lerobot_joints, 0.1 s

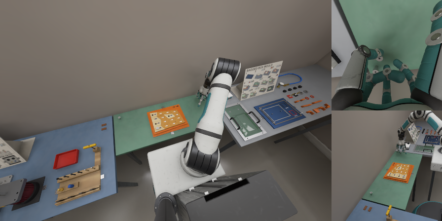R joints 37 55 81 1 45 -66, 560 -371 59, 0 1 -100, 88 48 0, 33, tips 0 -24 147, 112 -37 129, 15 20 147, -14 20 146, 20 7 93. Torso joints 753. Base. Camera 11 162 867, 53 -17 -83, -30 -95 0
{"j1.pos": 36.7, "j2.pos": 54.6, "j3.pos": 80.8, "j4.pos": 0.5, "j5.pos": 44.8, "j6.pos": -65.6, "grip.pos": 21, "thumb_x.pos": 0.0, "thumb_y.pos": -24.5, "thumb_z.pos": 146.5, "index_x.pos": 112.1, "index_y.pos": -36.5, "index_z.pos": 129.3, "middle_x.pos": 14.7, "middle_y.pos": 19.7, "middle_z.pos": 146.8, "ring_x.pos": -14.3, "ring_y.pos": 19.7, "ring_z.pos": 146.3, "little_x.pos": 19.9, "little_y.pos": 6.7, "little_z.pos": 93.3, "t1.pos": 753.0, "forward.pos": 0.0, "left.pos": 0.0, "turn_left.pos": 0.0}

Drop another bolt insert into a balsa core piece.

{"j1.pos": 37.6, "j2.pos": 57.8, "j3.pos": 75.9, "j4.pos": 0.1, "j5.pos": 46.3, "j6.pos": -67.5, "grip.pos": 21, "thumb_x.pos": 0.0, "thumb_y.pos": -24.4, "thumb_z.pos": 146.5, "index_x.pos": 111.5, "index_y.pos": -35.9, "index_z.pos": 129.1, "middle_x.pos": 15.0, "middle_y.pos": 20.4, "middle_z.pos": 146.2, "ring_x.pos": -15.0, "ring_y.pos": 20.5, "ring_z.pos": 146.7, "little_x.pos": 20.0, "little_y.pos": 6.7, "little_z.pos": 93.2, "t1.pos": 753.1, "forward.pos": 0.0, "left.pos": 0.0, "turn_left.pos": 0.0}
